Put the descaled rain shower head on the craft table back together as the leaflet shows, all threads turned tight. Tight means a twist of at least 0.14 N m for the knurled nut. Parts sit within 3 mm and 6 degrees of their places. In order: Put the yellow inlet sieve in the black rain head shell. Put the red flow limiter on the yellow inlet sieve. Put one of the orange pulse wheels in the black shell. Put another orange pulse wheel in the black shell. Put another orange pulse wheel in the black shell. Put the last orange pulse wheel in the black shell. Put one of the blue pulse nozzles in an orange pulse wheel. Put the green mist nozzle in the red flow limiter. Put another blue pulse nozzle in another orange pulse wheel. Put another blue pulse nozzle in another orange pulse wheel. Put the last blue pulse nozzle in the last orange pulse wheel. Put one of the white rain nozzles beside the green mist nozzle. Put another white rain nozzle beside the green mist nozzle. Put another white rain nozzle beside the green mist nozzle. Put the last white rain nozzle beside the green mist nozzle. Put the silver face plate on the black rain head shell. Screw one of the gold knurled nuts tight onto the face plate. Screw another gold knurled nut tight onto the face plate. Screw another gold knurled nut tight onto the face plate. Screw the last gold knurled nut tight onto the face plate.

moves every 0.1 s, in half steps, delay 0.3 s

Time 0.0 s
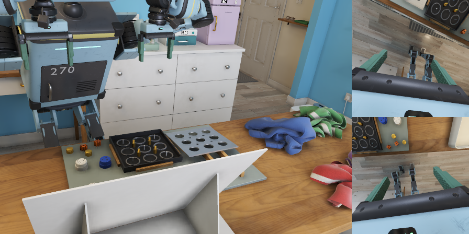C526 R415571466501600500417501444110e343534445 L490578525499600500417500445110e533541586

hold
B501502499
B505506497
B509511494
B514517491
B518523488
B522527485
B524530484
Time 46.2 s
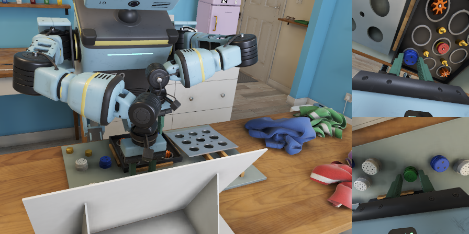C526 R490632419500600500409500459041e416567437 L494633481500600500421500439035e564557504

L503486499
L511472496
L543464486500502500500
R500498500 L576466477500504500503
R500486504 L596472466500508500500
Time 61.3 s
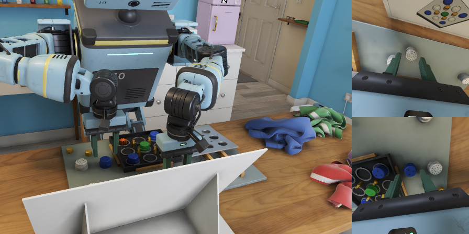C526 R461626440500600500409500459047e385561437 L513628418500600500409500459045e538566490

R499524497
R501522498
R500518500
R500512500
hold
R500502500
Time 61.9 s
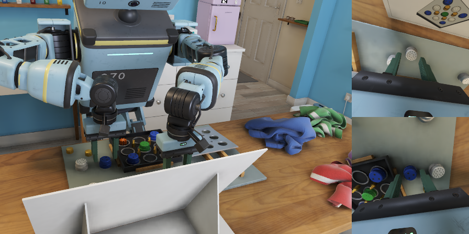C526 R461631439500600500409500459047e385564437 L513628418500600500409500459045e538566490

R499500502500500500473
hold
R500500500
hold
R500498500
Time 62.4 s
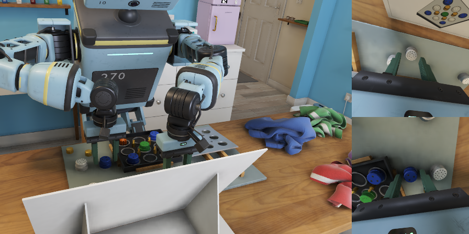C526 R461632439500600500409500459047e385565437 L513628418500600500409500459045e538566490

R500486500
R502472505
R509460528
R516454557
R523464580e529472498
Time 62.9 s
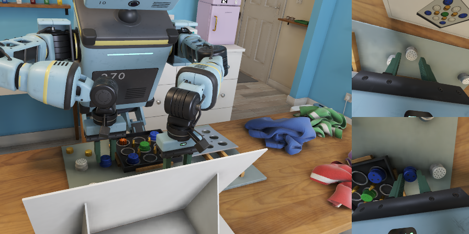C526 R461631439500600500409500459031e385564437 L513628418500600500409500459045e538566490

R527480593e544478495
R528498595e553490495
R525508586e554498498
R518514558
R510518533
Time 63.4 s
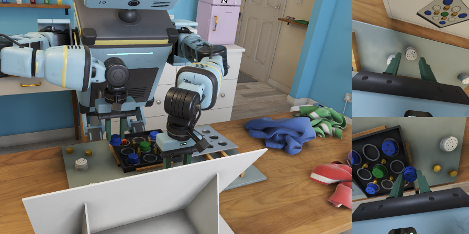C526 R466622458499600499409499459031e391558437 L513629418500600500409500459045e538565490

R502514514
R500504504501500498500
R500500500
hold
hold
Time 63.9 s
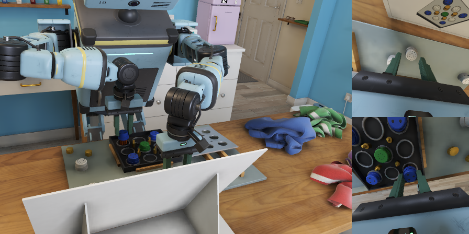C526 R469625470499600500409499459031e401559436 L513628418500600500409500459045e538566490

R500502500
R500506500
R500508500
R501510498
R500510500
R500510500
R500508500
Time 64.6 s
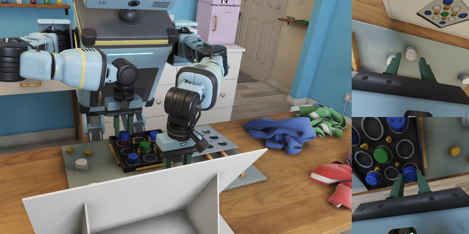C526 R469626470500600500409500459031e401560436 L513628418500600500409500459045e538566490

R500510500
R500510500
R500510500
R500510500
R500508500
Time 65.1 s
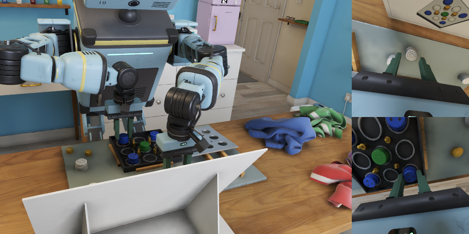C526 R469629469500600500409500459031e401561436 L513628418500600500409500459045e538566490

R500504500
hold
hold
L496510498
L495520498
L496524498
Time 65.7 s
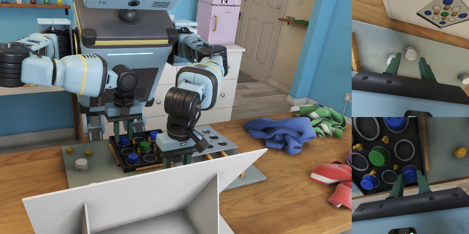C526 R469631469500600500409500459031e401563436 L513628418500600500409500459045e538566490

L499522497
L499518497
L500512500
hold
hold
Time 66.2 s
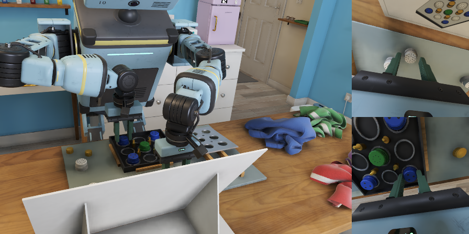C526 R469631469500600500409500459031e401563436 L512632418500600500409500459045e537568490

hold
R500502500500500500510 L500500500500500500475
R500502500500500500509
hold
hold
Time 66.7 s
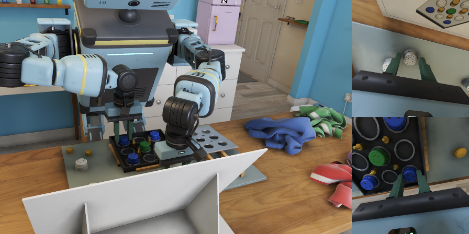C526 R469631469500600500409500459031e401563436 L512634417500600500409500459045e537569490

hold
hold
R500492500
R500478500
R491468485
R477464459
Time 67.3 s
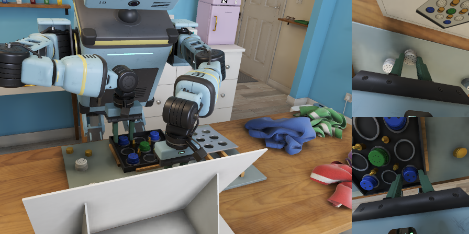C526 R469631470500600500409500459040e401563436 L512635417500600500409500459031e537569490

R462470433500500500503e432482505 L497492501
R454480416e424490508 L495478507
R453490409e428500510 L485464524
R454494405e439504510 L468456552
R462496402e455506508 L455460576e555454524
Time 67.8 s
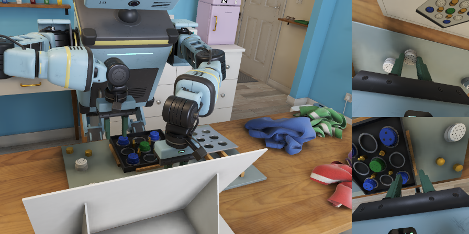C526 R463623459500600500409500459043e392559437 L512633418500600500409500459031e537569490

R472498400e473506506 L448474588e547462523
R484502397499500502503e495504502 L445488594e536472518
R500504397 L447502590e527480514
R517508403 L456512575
R531512411 L471520551
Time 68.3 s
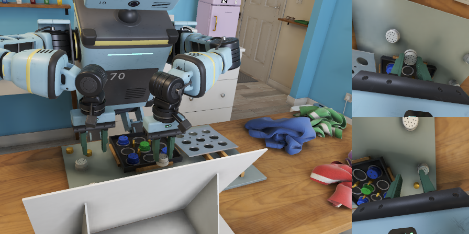C526 R454622435500600500409500459043e377560439 L503624433500600499409500459031e548559495

R535514430 L485516524
R528518458 L494510508
R516514479
R508508492
hold
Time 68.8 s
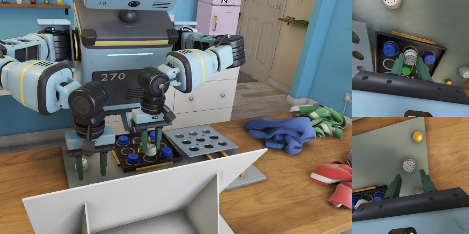C526 R458624411500600500409500459046e387563437 L493627449500600500409500458030e552557497

hold
hold
hold
L500502500
L500506500
L502510501
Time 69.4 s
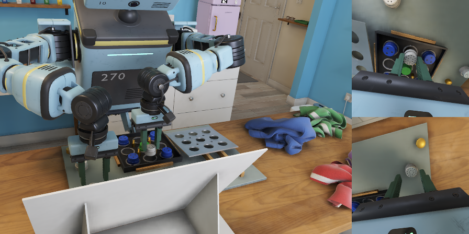C526 R461626408500600500409500459046e390564436 L493627449500600500409500459030e552557497

L502510501
L500510500
L500510500
L500510500
L500510500
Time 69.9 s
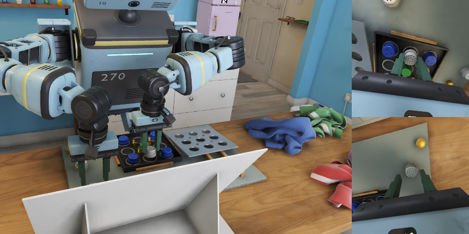C526 R461626408500600500409500459046e390564436 L493629450500600500409500459030e552558497

L500510500
L498508499
L498508499
L500508500
hold
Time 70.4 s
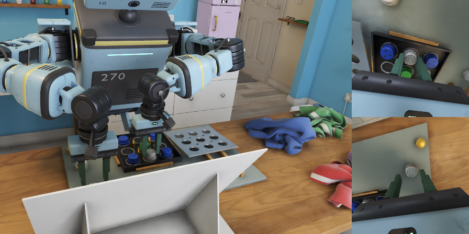C526 R461626408500600500409500459046e390564436 L493632450500600500409500459030e552560496

hold
L500502500500500500510
hold
L500500500
hold
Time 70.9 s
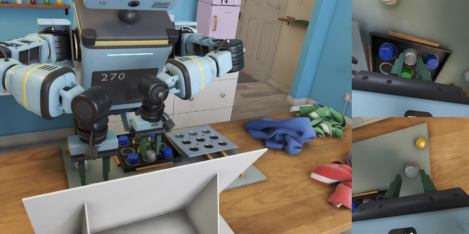C526 R461626408500600500409500459046e390564436 L493633449500600500409500459033e552561496

R499498502 L500496500
R492490512 L500486500
R484480526 L506474496
R465478554e449480510 L528464482
R449486580e432482516 L553464464500500500504
R443498593e426494520 L572474451
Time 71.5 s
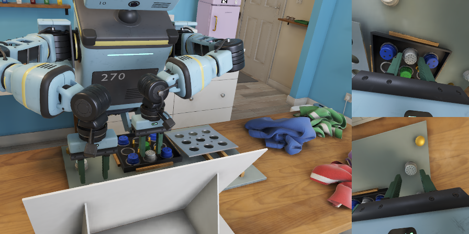C526 R460625410500600500409500459046e389563436 L493631449500600500409500459040e552560496

R445510589e432504520 L579488445500500500505
R457518566e449508517 L580500443
R476522540e472510509 L570512450
R489516519e492506503 L551518464
L529518480
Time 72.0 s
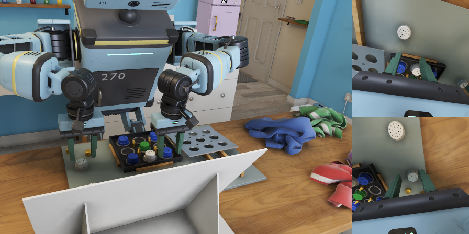C526 R446624431500600499409499459046e372561441 L510625438500600500409500458046e556558499

L510512493
hold
L500500500
hold
R500502500
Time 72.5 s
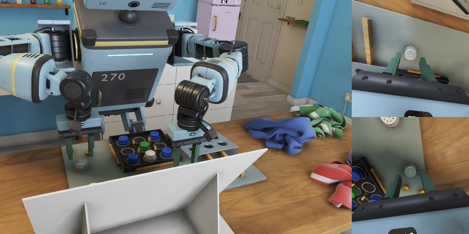C526 R444626434500600499409500459046e368562442 L519628431500600500409500459046e556562498

R501510498
R501520498
R500524500
R500522500
R500518500
R500512500
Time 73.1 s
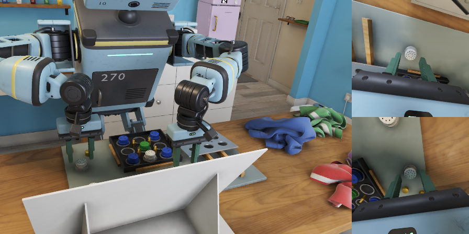C526 R444629434500600500409499459046e369563442 L519628431500600500409500459046e556562498

hold
hold
R500500500500500500474
hold
hold
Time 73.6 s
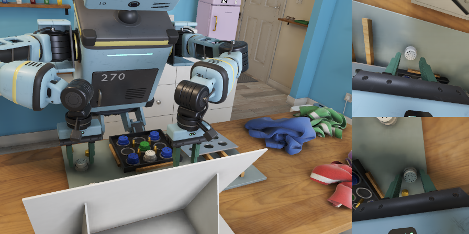C526 R444632434500600500409500459046e369565441 L519628431500600500409500458046e556562498

hold
R502498501
R505488504
R510474511
R529464533
R551462553
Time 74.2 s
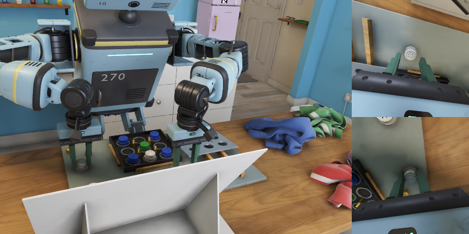C526 R444632434500600500409500459031e369565441 L519628431500600500409500458046e556562498

R564468568e563474482 L500500500
R570476575e575476483
R570484575e581484486
R571490577e584486489
R573494578
